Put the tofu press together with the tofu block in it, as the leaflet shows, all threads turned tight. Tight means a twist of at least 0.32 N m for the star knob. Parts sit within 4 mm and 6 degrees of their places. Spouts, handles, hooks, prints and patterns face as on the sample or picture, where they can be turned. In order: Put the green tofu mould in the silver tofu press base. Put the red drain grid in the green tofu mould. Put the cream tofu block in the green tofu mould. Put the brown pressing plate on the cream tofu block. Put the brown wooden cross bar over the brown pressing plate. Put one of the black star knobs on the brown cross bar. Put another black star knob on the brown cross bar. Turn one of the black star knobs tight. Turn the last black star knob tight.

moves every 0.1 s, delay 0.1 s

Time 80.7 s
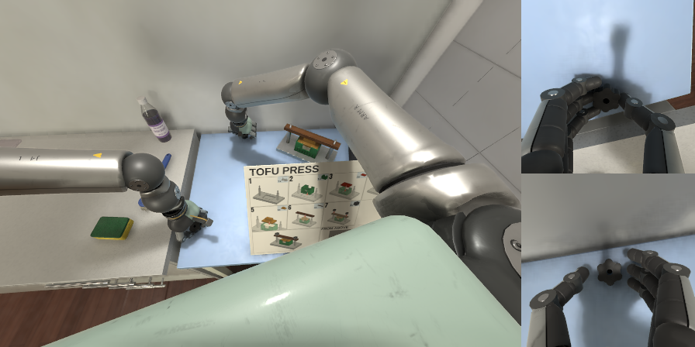C556 R481646407501586550600501497052t500464645i523534647m500534647r477535646e538548337 L445650295499600501464501407029t500522645i523482646m500475647r477483646e384543277

hold
Lt500499499i500499500
Lm500504499r500499500
Li500499500
Rr500511500 Lt500499500i500499500
R501499499 Lt500497499m500505499
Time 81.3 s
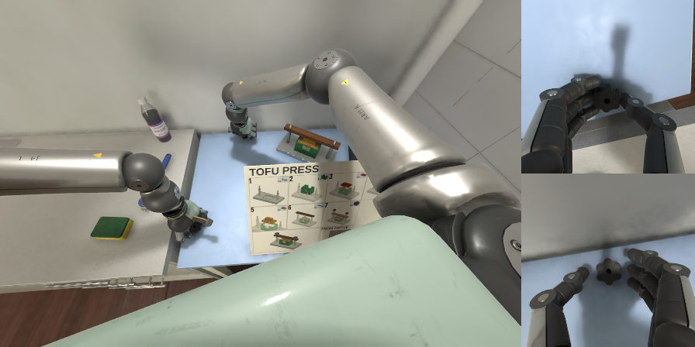C556 R482646407501586550600501497052t500464645i523534647m500534647r477535646e539548338 L445650295499600501464501407029t500523645i523480647m500476647r477481646e384543277

Rr500511500 Lt500495499i500501499m500506499r500501500
Rr500512500 Lt500494499
Rr500512499
Rr500512499
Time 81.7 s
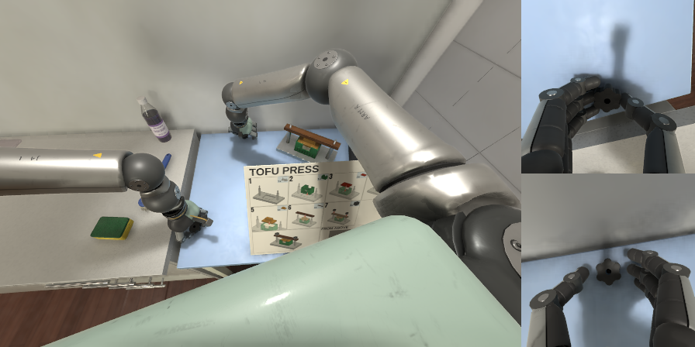C556 R482646407501586550600501497052t500464645i523534647m500534647r477547647e539548338 L445650295499600501464501407029t500523645i523481646m500476647r477481646e384543277

Rr500512498 Lt500496499m500505499
Rr500512498 Lt500498499
Rr500511497 Li500499500m500504499r500499500
Rr500509498
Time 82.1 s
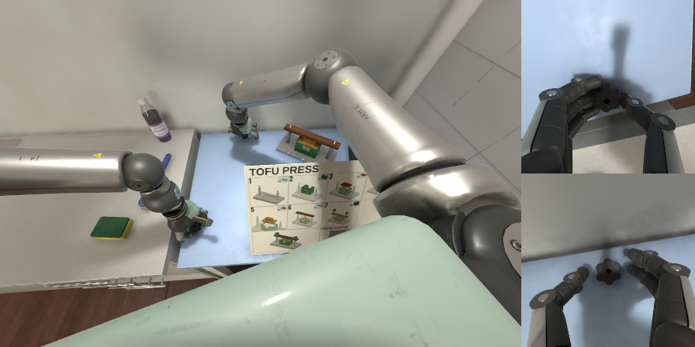C556 R482646407501586550600501497052t500464645i523534647m500534647r477561645e539548338 L445650295499600501464501407029t500522645i523481646m500476647r477482646e384543277

Rr500507499
Lm500505499
Rr500504499 Lt500495499i500501500m500506499r500501500
R501499499500500499500r500504499 Lt500494499i500502500r500502500
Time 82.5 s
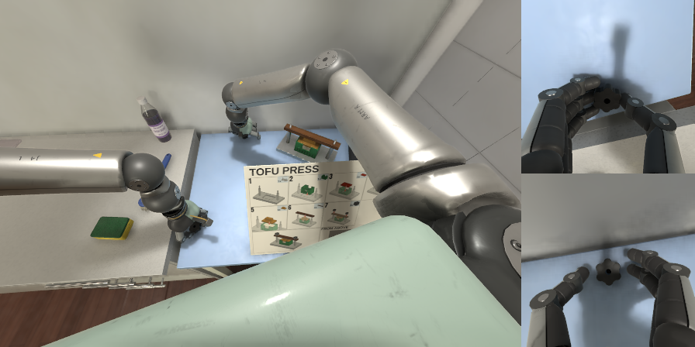C556 R482646407501586550600501497052t500464645i523534647m500534647r477571643e539548338 L445650295499600501464501407029t500523645i523480646m500476647r477481646e384543277

R501502499r500504499
R501505499499500498500r500504500 Li500501500
R501506499498500496500r500503500 Lt500497499i500499500m500505499r500499500
R501504499498500496500r500503499e486512497 Lt500498499e499501500
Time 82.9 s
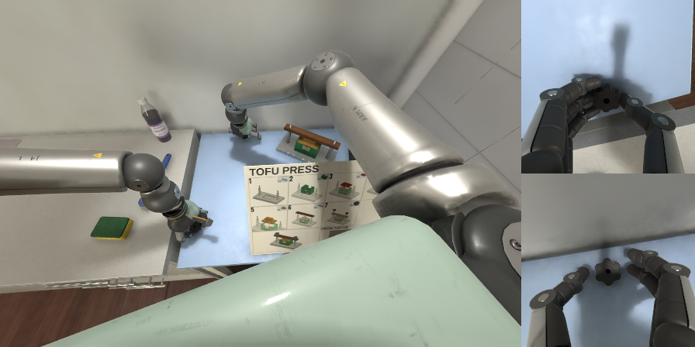C556 R482648407503587549600498497052t500464645i523534647m500534647r477576643e535549337 L445650295499600501464501407028t500522645i523482646m500476647r477483646e384543277

R500503499498500496500r500504499e488512497
R501503499499500497500r500504499 Lt500498500i500499501m500504499r500499500
R501501498499500498500 Lt500498500
Rr500504499 Lt500499500i500499501r500499500
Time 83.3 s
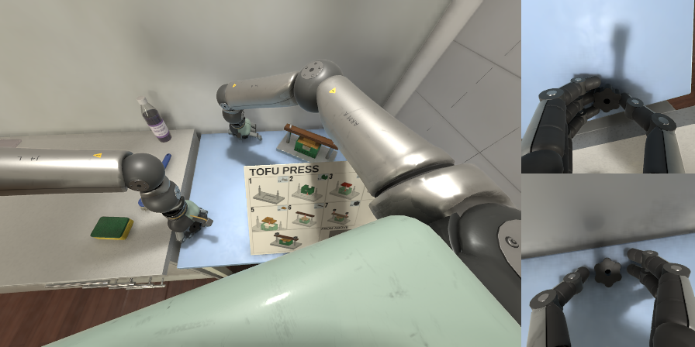C556 R482649407508588548600493497052t500464645i523534647m500534647r477580642e532552336 L445649295499600501464501407029t500523645i523480646m500476647r477481646e384543277

Rr500504499
Rr500504499
Rm500492500r500504498
Rt500512500r500504498
Rt500511501r500504498 Lm500503499
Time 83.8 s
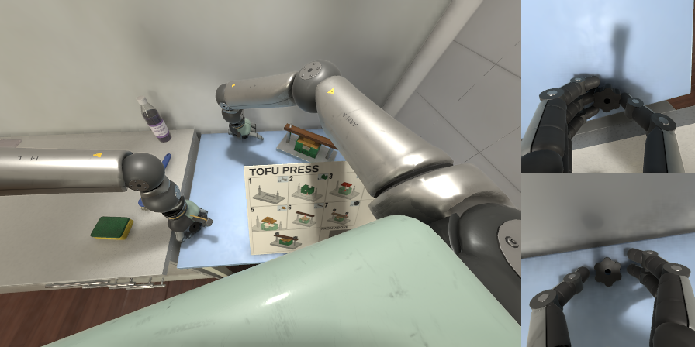C556 R482649407508588547600493497049t500464645i523534647m500531647r477586640e532552336 L445649295499600501464501407029t500523645i523480647m500476647r477481646e384543277

Rm500493500
Rm500493500r500503499
Rm500493500r500503499
Rr500503499
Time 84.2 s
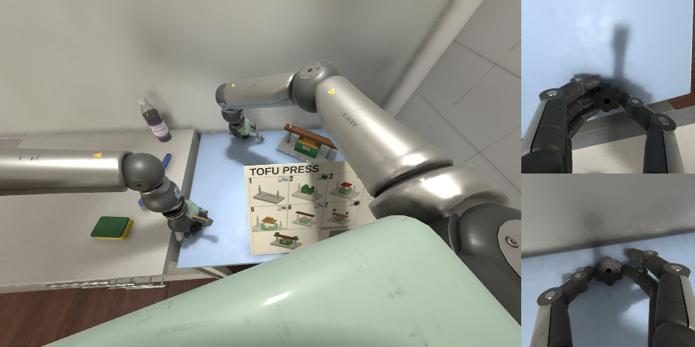C556 R482649407508588547600493497032t500473646i523534647m500523647r477590638e532552336 L445650295499600501464501407030t500523645i523480647m500476647r477480646e384543277

Rm500496499r500503498
Rm500494499
Rm500492498
Rm500491497r500501499
Rm500491497
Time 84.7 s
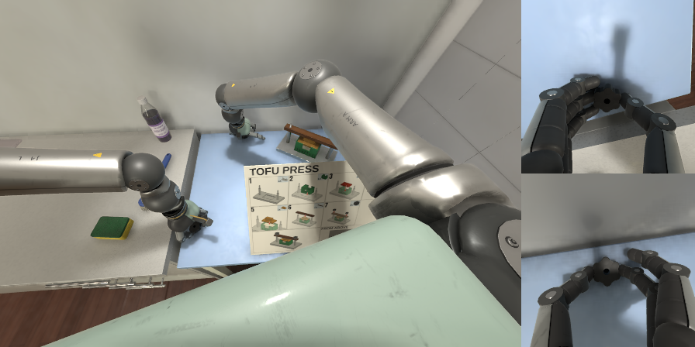C556 R482649407508588547600493497029t500473646i523534647m500520647r477594636e532552336 L445650295499600501464501407030t500523645i523480647m500476647r477480646e384543277

Rm500492497
hold
R502498500m500493498 L501495500500499500500
R502489500m500494498 L501485500500498500500e500488498
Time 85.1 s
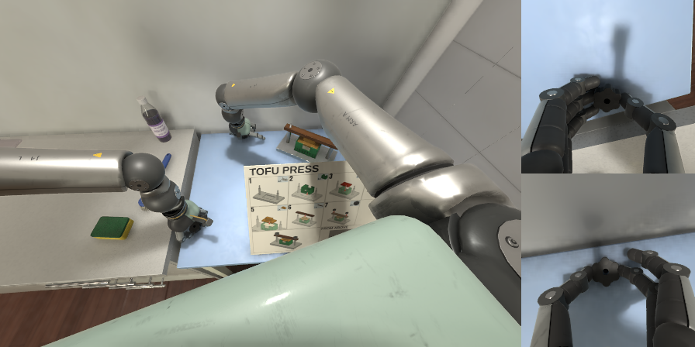C556 R482649407508588547600493497029t500472646i523534647m500519646r477594635e532552336 L445649295499600501465500406030t500523645i523480647m500476647r477480646e384543277

R501477500m500495498 L498474504500495500500e500480495
R501464498t500505499m500496499 L491466511500491500500
R500456496t500507499 L484463521500488500500
R497451494t500508500m500497500 L477466531500486500500
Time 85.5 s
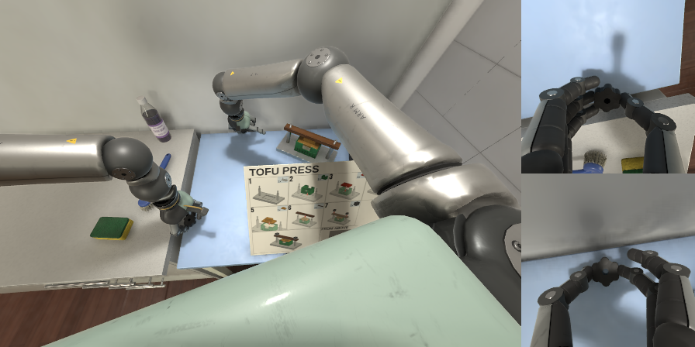C556 R482638406508588547600492497029t500472646i523534647m500519646r477594635e534546336 L442638299500600501474501403030t500523645i523480647m500476647r477480646e382536274

R494452491499500500500t500509500 L472472537499485500500
R490453485495501501500 L469477541499485500500e499488494
R486458478489502502500e486477491 L469480542500485500500e505481498
R482464472481503504500e473477486 L469480541500485500500e509482502
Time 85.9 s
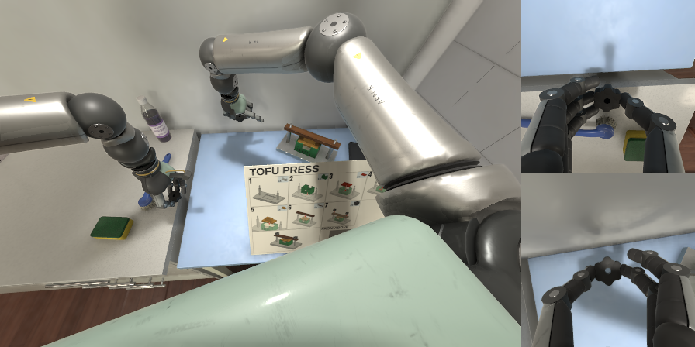C556 R478616400507591540600494496028t500476647i523534647m500522648r477594635e534532334 L428626317500600499499499400030t500523645i523480647m500476647r477480646e381527268

R480471469476504505500e462483482 L470482540500486500500e509490506
R480479470477504505500e458494481 L473488534501488501500e509497509
R482485474480503504500e459501481 L479494528501490501500
R487490479485503503500e466505484 L487501518500493500500
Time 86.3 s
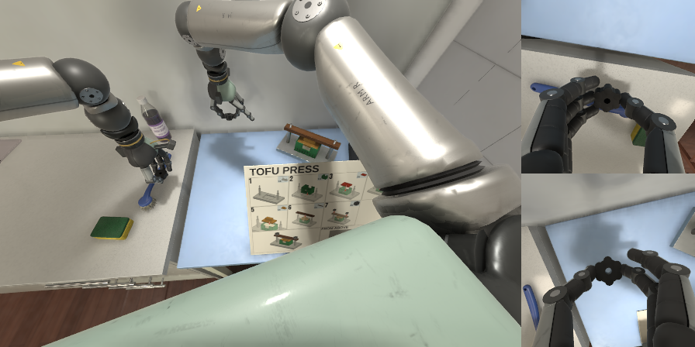C556 R469607388502600508600498493028t500476647i523534647m500523648r477594635e519526327 L416620333500600500518500402030t500523645i523480647m500476647r477480646e384524271

R493493486491502502500e476506489 L494504509500496500500
R499497492 L499503502
hold
L502499499
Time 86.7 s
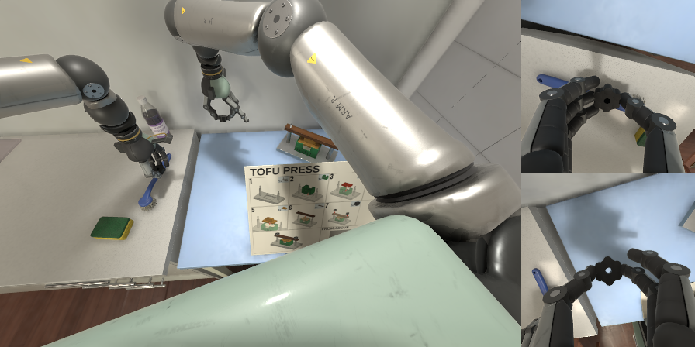C556 R466605384501600500600499491028t500476647i523534647m500523648r477594635e515526324 L414622335500600499521499402030t500523645i523480647m500476647r477480646e385525272

hold
R502500498
hold
R503500497
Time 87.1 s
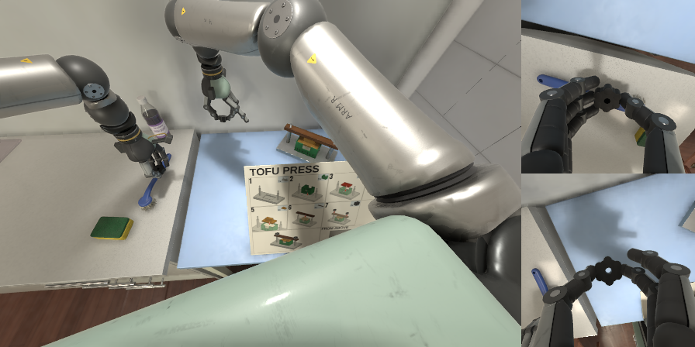C556 R466605384501600500600499491028t500476647i523534647m500523648r477594635e514526324 L414622335500600500521500402030t500523645i523480647m500476647r477480646e384525272

hold
hold
hold
R502500497
hold
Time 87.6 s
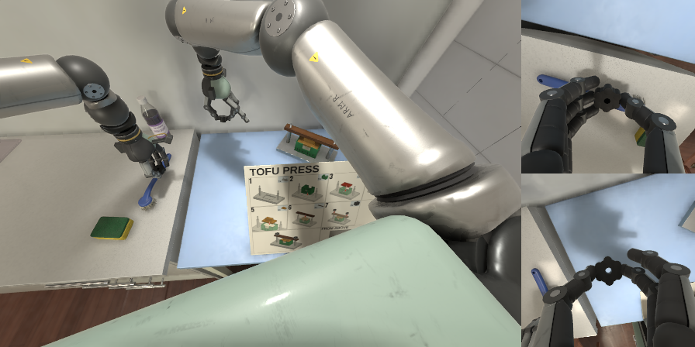C556 R466605384501600500600499491028t500476647i523534647m500523648r477594635e515526324 L414622335500600500521500402030t500523645i523480647m500476647r477480646e384525272

B497500493
B490499478
B481498460
B475497446
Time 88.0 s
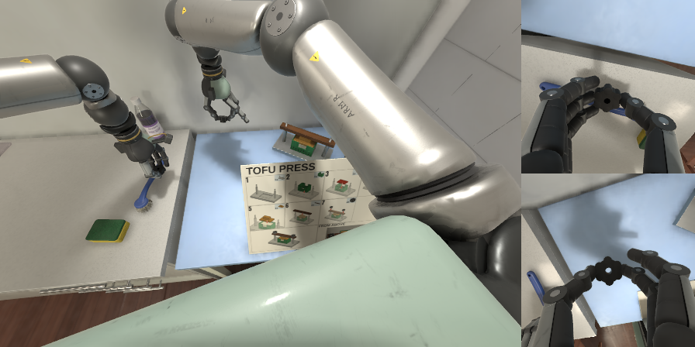C556 R467606383501600500600499491028t500476647i523534647m500523648r477594635e517526323 L415622334501600499521499402030t500523645i523480647m500476647r477480646e386525271

R507497496500500501500 B471497438
B470497436
R501501497 B471498439
B476499448
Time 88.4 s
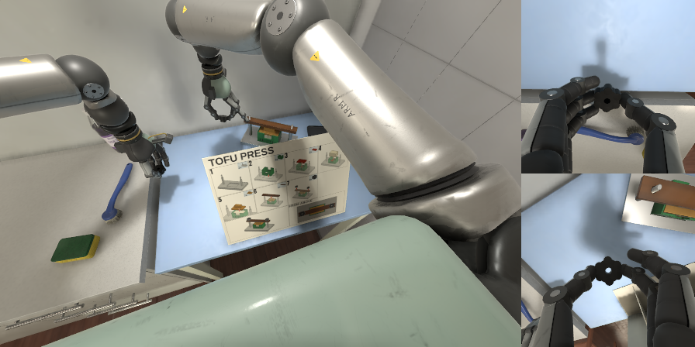C556 R466605384500600500600500491028t500476647i523534647m500523648r477594635e514526324 L414621335500600500521500402030t500523645i523480647m500476647r477480646e383525272

B483499462
B491499480
B501500489
B513500483
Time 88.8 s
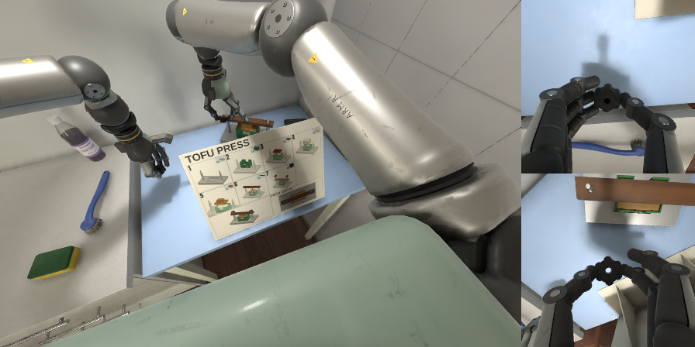C556 R466605384500600500600500491028t500476647i523534647m500523648r477594635e514527325 L414622336500600500521500402030t500523645i523480647m500476647r477480646e384526273

B524501466
B533501450
B540500439
B542499437
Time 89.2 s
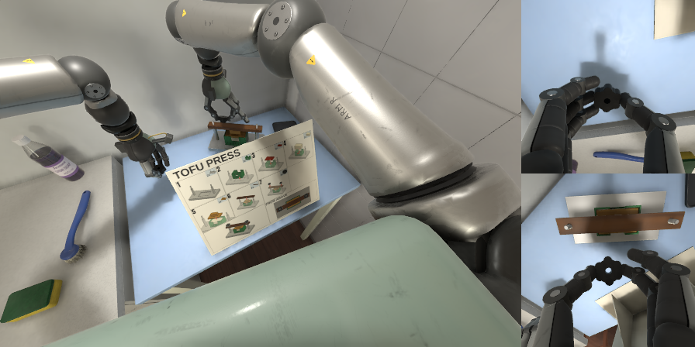C556 R467605385501600500600499491028t500476647i523534647m500523648r477594635e513527323 L415622336500600500521500402030t500523645i523480647m500476647r477480646e385526269

B541500438
B535500446
B527500458
B516500475
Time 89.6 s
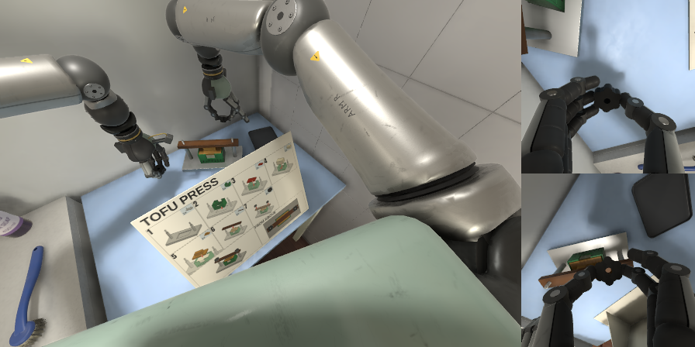C556 R466605383501600500600499491028t500476647i523534647m500523648r477594635e516526323 L415622334500600499521499402030t500523645i523480647m500476647r477480646e385525270

hold
hold
hold
hold
